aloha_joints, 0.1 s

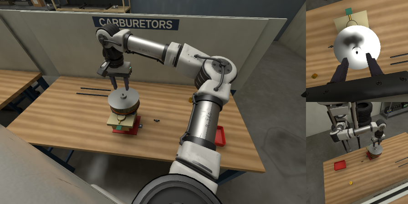R joints 4 105 -80 98 -74 97 -103, 585 366 258, 0 0 -100, -32 95 0, 46. Torso joints 649. Base. Head 26 47. Camera 241 35 641, 61 30 -73, 44 -90 0
[0.078, 1.825, -1.399, 1.712, -1.293, 1.696, -1.792, 0.41, 0.649, 0.000, 0.000, 0.000, 0.450, 0.819]

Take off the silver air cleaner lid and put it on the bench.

[0.080, 1.814, -1.408, 1.723, -1.304, 1.683, -1.788, 0.41, 0.649, 0.000, 0.000, 0.000, 0.453, 0.819]
